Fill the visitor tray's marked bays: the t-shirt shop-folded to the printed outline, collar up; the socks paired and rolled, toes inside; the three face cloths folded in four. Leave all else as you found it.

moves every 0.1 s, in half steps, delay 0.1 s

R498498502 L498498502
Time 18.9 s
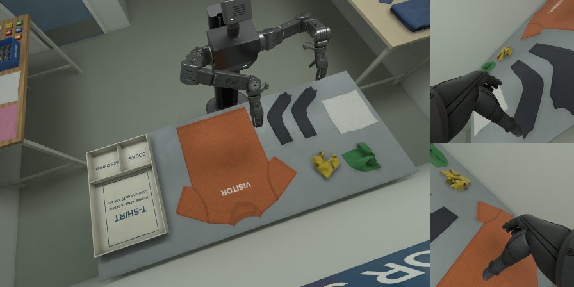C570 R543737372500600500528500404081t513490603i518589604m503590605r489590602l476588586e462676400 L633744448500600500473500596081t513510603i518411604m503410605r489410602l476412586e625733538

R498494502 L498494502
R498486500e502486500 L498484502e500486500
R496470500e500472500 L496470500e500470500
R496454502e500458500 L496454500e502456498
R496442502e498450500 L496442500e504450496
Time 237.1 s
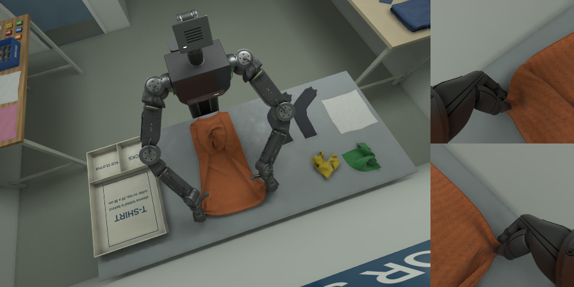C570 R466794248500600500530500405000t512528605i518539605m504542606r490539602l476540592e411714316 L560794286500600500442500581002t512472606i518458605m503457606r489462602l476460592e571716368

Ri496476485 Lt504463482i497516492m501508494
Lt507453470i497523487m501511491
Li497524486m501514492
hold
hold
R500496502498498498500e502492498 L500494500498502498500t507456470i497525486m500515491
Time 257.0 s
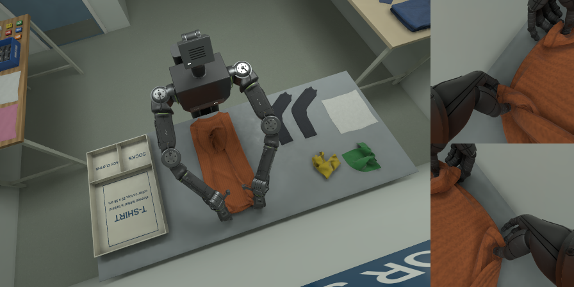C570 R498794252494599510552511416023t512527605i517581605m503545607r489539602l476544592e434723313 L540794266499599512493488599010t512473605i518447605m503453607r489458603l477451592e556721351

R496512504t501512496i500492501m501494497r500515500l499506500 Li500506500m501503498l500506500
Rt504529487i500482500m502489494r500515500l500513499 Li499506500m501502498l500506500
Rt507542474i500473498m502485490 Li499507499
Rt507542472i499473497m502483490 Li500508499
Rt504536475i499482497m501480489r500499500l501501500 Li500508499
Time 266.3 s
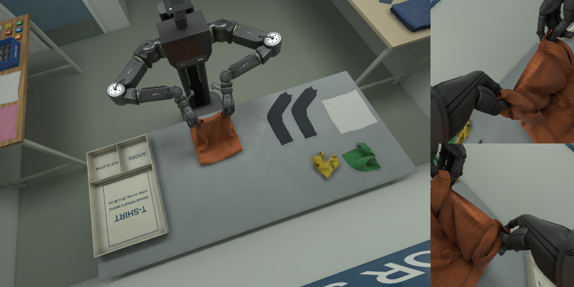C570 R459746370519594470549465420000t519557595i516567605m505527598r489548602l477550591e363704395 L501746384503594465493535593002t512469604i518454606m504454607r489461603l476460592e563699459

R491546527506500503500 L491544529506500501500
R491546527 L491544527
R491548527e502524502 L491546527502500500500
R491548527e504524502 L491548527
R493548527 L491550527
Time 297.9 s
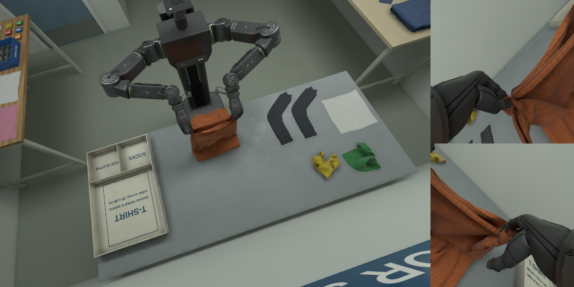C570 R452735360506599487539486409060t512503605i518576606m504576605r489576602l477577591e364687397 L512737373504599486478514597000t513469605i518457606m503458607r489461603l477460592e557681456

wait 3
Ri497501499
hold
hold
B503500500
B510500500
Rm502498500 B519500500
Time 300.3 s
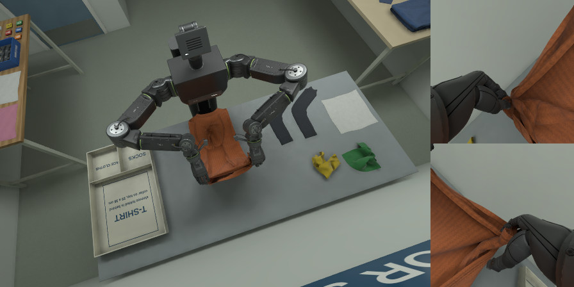C570 R474735294506599487539486409060t512503605i517575605m503575605r489576602l477577591e386687332 L535737308504599487478514596000t513469605i518457606m503458607r489461603l477460592e579681392

B511500500
hold
Rm503498500
hold
hold
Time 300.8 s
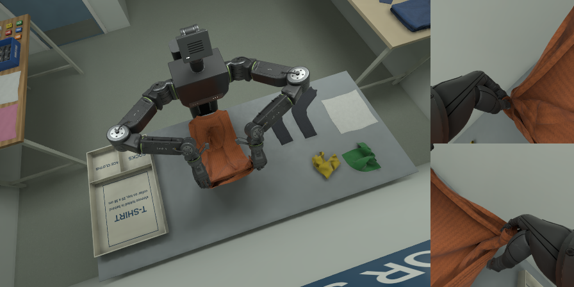C570 R475734291506599487539486409060t512503605i518576605m503576605r489576602l477577591e388687327 L536737305504599486477514596000t513469605i518457606m503458607r489461603l477460592e581681387

hold
hold
hold
hold
hold
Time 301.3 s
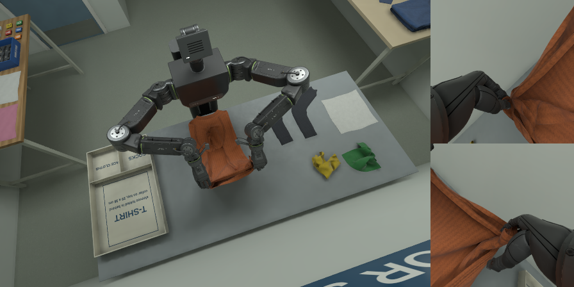C570 R476735290506599487539486409060t512503605i518576605m503576605r489576602l477577591e388687327 L536737304504599486477514596000t513469605i518457606m503458607r489461603l477460592e581681387

hold
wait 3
Rm504498499
R500500502
R500504496 L502504496
R501512490 L503512490
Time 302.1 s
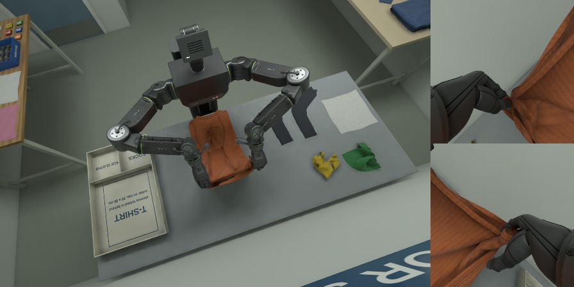C570 R476735291506599487539486409060t512503605i518576605m503576605r489576602l477577591e388687327 L536737304504599486477514596000t513469605i518457606m503458607r489461603l477460592e581681387

R500520482502502500500 L504522482502500500500
R502528476502502502500 L508530475502498502500
R503536472502502502500m503497500 L509538471502498502500
R503542468502502502500i497501500 L509542467502498502500
R503544468 L511546467
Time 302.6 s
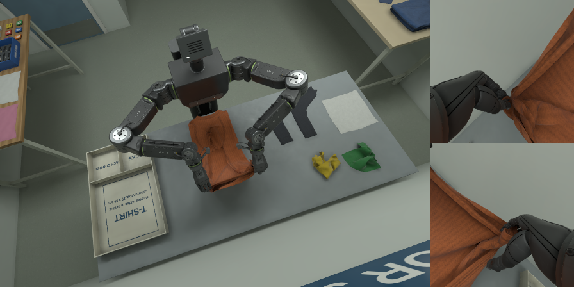C570 R476740286505599489539488409060t512503605i518576605m504576605r489576602l477577591e390690325 L537742300504599488477513596000t513469605i518457606m503458607r489461603l477460592e579684384

R503546468502504502500 L509546467502498500500
R505548467i497501499 L509546467502498502500e481524470
R505548469502504502500m503498500e525518488 L509548469502498502500e479520470
R505548469i497502499 L509550469502498502500e481526472
R505546471502502500500 L509548471502498500500
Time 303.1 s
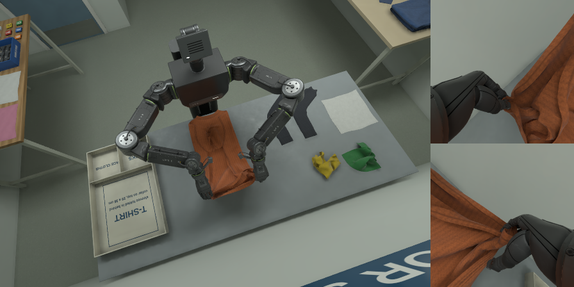C570 R477751278503600491537490407059t512503605i518575605m504575605r489576602l477577591e394695323 L539753292503599490475510596000t513469605i518457606m503458607r489461603l477460592e576689378

R505550471502504500500 L509550473502498500500
R507550473m503499500 L507550473502496500500
R507552473502504500500i497503500 L510552475502496502500
R508552475502504502500 L510552475502496502500
R506552475 L510552477502496502500
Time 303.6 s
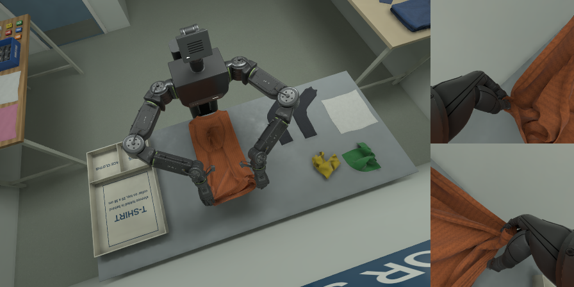C570 R479762272503600493535492406060t512503605i518575605m504575605r489576602l477577591e399700321 L541764285502600493473508596000t513469605i518457606m503458607r489461603l477460592e572696372

R506552477500504502500 L510554479502496500500e473530474
R506554477500506500500e531526493 L508554481502496500500e474530476
R506554479502506500500 L506554481502496500500
R504556482 L506552483502496500500
R504554483504502502500 L505554485504498502500
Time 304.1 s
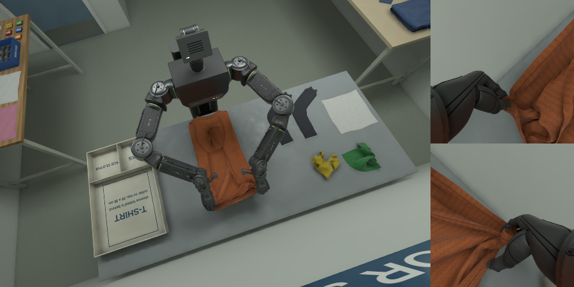C570 R480774266502600495531494405060t512503605i518576605m504576605r489576602l477577591e405706319 L543776280502600495471505595000t513469605i518457606m503458607r489461603l477460592e567703368

R505552485506500501500 L505550487504498502500
R505548487506500501500 L503546490506500501500
R503540490504500502500m502498500 L503538494504500502500
R501532494502500502500 L502530498504500502500
R500520498 L502518500
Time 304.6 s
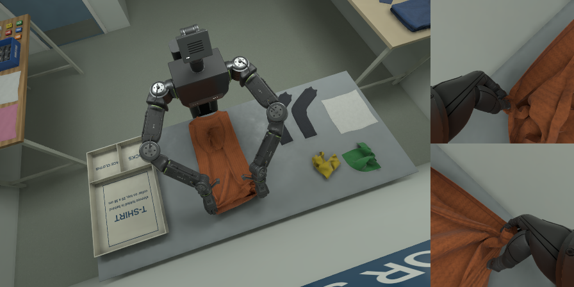C570 R481785263501600499531499405060t512503605i518576605m504576605r489576602l477577591e411713319 L544787277501600499470502595000t513469605i518457606m503458607r489461603l477460592e562711364

hold
R500502502t500501500i499500500m501498500r500497500l500498501
Rt500506500i500497500m500498500r500495500l500495501
Rt501511500i500494500m500497500
Rm501497500r500496500l500496500
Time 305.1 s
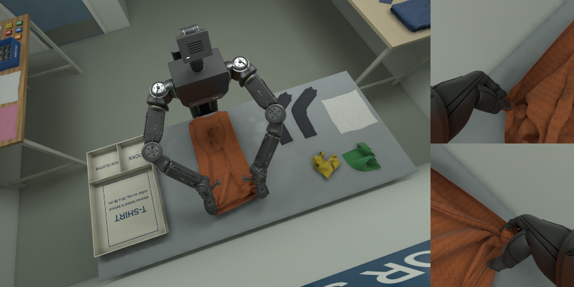C570 R481788262500600499531499405058t512504605i518574606m503575605r489573602l477575592e412714319 L545790277500600500470500595000t513469605i518457606m503458607r489461603l477460592e561713364

Ri499495500m501496500r500495500l500496500
Ri499495500m501495500r500494500l500495500
Rr500494500l500495500
Ri499496500m500496500r500494500l500495500
Rr500495500l500496500
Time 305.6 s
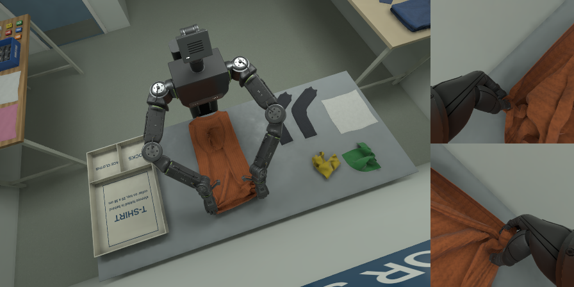C570 R481788262500600499531499405042t513514605i518568606m503569605r489566602l477567592e412714319 L545790277500600500470500595000t513469605i518457606m503458607r489461603l477460592e561713364

Rt499500500m501497500l500496500
Rt499501500i500498500r500497500
Rm501498500l500498500
Ri499498500m500498500r500498500l500498500 Lt507456470
Rm500498500r500498500 Lt506461477i498520489m501511493r500497501l498497501
Rt500501500i499498500m500497500r500498500l500498500 Lt502485493i500498499m500493499r499487501l497487502
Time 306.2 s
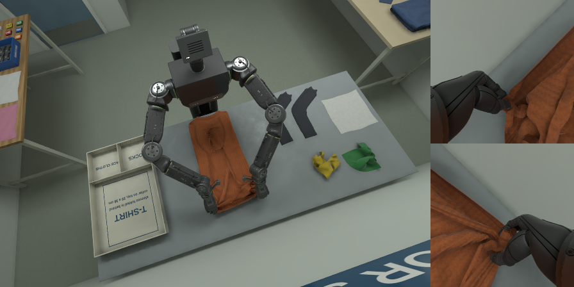C570 R481788262500600499531499405037t513514605i518564606m503565606r489559602l477561592e412714319 L545790277500600500470500595000t513469605i518457606m503458607r489461603l477460592e561713364

Rr500498500l500498500 Lt500514500i500479501m500475501r499474501l498473501
Rt500502500 Lt500525500i500477500m501477499r500471499l500474500
Ri500499500m501498500r500498500l500498500 Lt500530500i499477498m501482498r501480499
Ri500499500 L498498502t500517500i500487499m500489498l501491498
Rt500502500i500498500m501498500l500498500 Lt500505499i500494499m500494499r501497499l502495498
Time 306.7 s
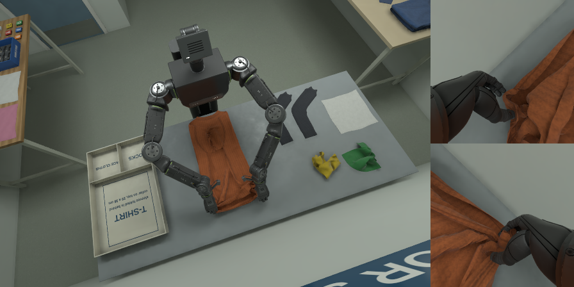C570 R481788262500600499531499405033t513516605i518562606m503562606r489556602l477558592e412714319 L545790277500600500470500595045t513490605i517432605m504434605r489431603l475431593e561713364

Rm501498500r500499500 Ll502497499
Rr500499500l500498500
Rt500502500i499498500m500498500r500498500
Rm500497500l500498500
Rt500502499r500498500
Rt500502499i499498499m501497499r500498500l500498500
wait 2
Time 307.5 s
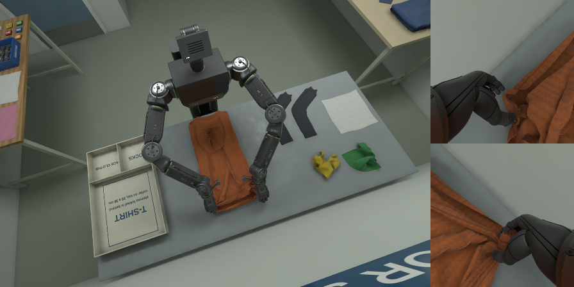C570 R481788262500600499531499405026t513520604i518558606m503559606r489553602l476555592e412714319 L545790277500600500470500595050t513492604i518429605m504429605r490429602l477428592e561713364

hold
Ri500502500
Ri500515500
Ri499518501
Ri500519500
Ri500519499
Ri501519497m500498500
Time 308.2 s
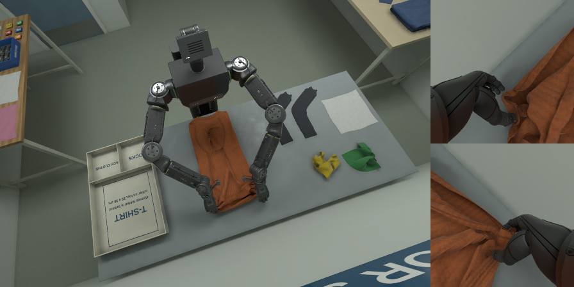C570 R481788262500600499531499405033t513520604i518575606m503558605r489552602l476554592e412714319 L545790277500600500470500595050t513492604i518429605m504429605r490429602l477428592e561713364

Ri501518495
Ri502518493
Ri502517491
Ri501516490
Ri501514490
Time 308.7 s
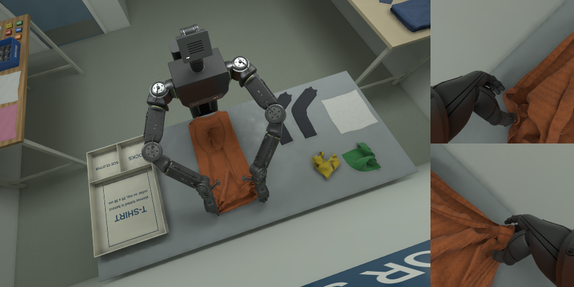C570 R481788262500600499531499405047t513520604i521603597m503557605r489552602l476554592e412714319 L545790277500600500470500595050t513492604i518429605m504429605r490429602l477428592e561713364

Ri501511491
hold
hold
hold
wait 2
R500488502 L500488504
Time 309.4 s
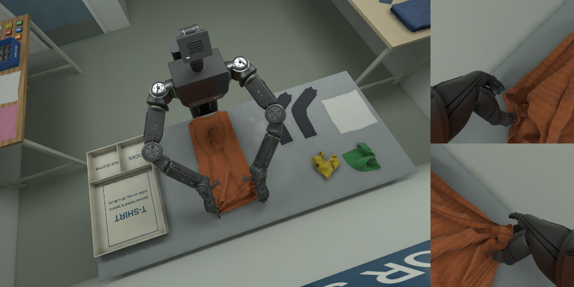C570 R481788262500600499531499405054t513520604i522616586m503557605r489552602l476554592e412714319 L545790277500600500470500595050t513492604i518429605m504429605r490429602l477428592e561713364

R500478500 L500478504
R500464498e500480498 L502464504
R498458496e504474496 L502458504
R498454496 L504452504
R496456496 L509450505e508468503
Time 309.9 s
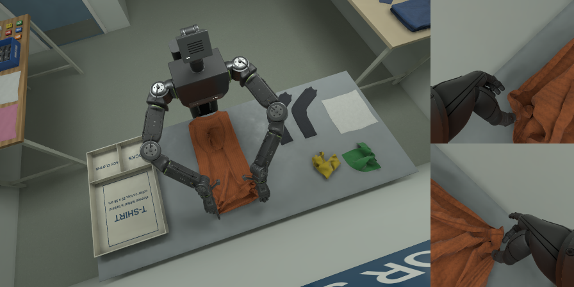C570 R481782261500600499531499405054t513520604i522616586m503557605r489552602l476554592e412711318 L545784277500600500470500595050t513492604i518429605m504429605r490429602l477428592e563710364

R496460498 L511452509
R494466501 L515454513
R492470501 L522458518
R492472501 L528462523
R490476503 L537464529
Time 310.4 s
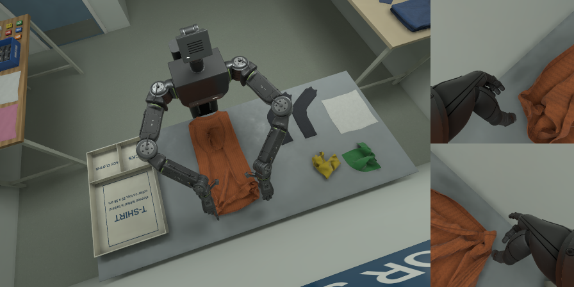C570 R480775260500600499531499405054t513520604i522616586m503557605r489552602l476554592e410707318 L548774279500600500470500595050t513492604i518429605m504429605r490429602l477428592e567704367

R488478503 L539466532
R488482503 L541470532
R488488503 L539476532
R490494503 L535482529
R490496503 L529488525e518490520
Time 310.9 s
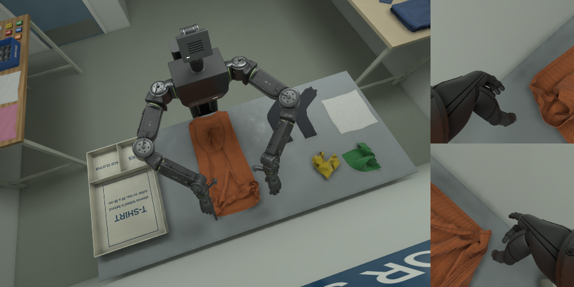C570 R478771261500600499531499405054t513520604i522616586m503557605r489552602l476554592e407704319 L557768285500600500470500595050t513492604i518429605m504429605r490429602l477428592e575699375

L520492516
hold
hold
hold
R502500496500502500500t500493500i498483512m500509500r500513500l500511500 L492502505500498500500
R505502489i496452519 L484506506500496500500
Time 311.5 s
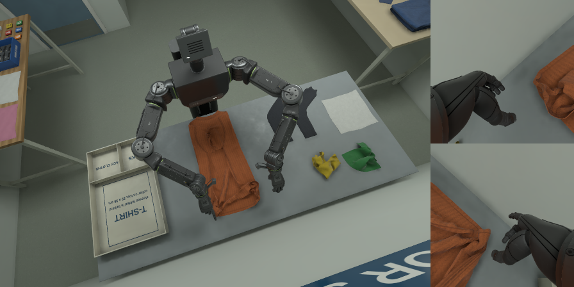C570 R477771261500600499531499405054t513520604i522616586m503557605r489552602l476554592e406704319 L560767288500600500470500595050t513492604i518429605m504429605r490429602l477428592e578698378

R510504483498504500500t500494501r500512500l500510500 L477510508500494500500
R512508477498504498500i498468507l501506499 L471514509500492500500
R515510472496504498500i499487501 L467518511500490500500
R513512471496506498500 L465520511500488500500
R515514472496506498500l500501500 L465524511500488500500
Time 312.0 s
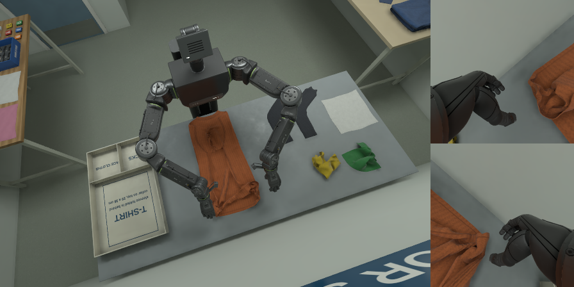C570 R479772256500600499528499404041t513513605i518568605m503566605r489566602l477566592e410706318 L556770289500600500465500594050t513492604i518429605m504429605r490429602l477428592e576699376

R512518475496506498500 L467526511500488500500
R512518481494506499500 L471528511500488500500
R509520485494506499500 L475528509500488500500
R507522491494506499500 L479528508500490500500e482514482
R505522493 L483530508500492500500e482514482
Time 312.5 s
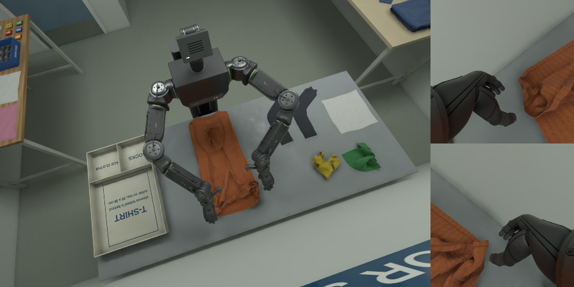C570 R482776251501600496524496403040t513513605i517565605m503566605r489566602l477568592e417710318 L549775290500600500457500590050t513492604i518429605m504429605r490429602l477428592e574702373

R504526498 L485532508500494500500
R502528500 L489534507500494500500
R500530502 L490536505
R502532502e520516502 L490536505500496500500
R500534502 L492536505
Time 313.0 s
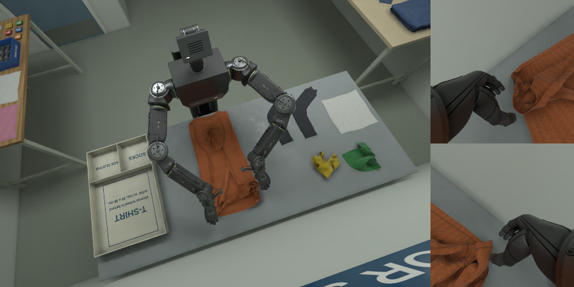C570 R483782249502600494522494403040t513513605i517565605m503566605r489566602l477568592e420714318 L546783292500600500452500588050t513492604i518429605m504429605r490429602l477428592e571705371

R500532502 L494534505
R498526502 L496530504500498500500
R498520504 L496524502
R498512504 L498514502
hold
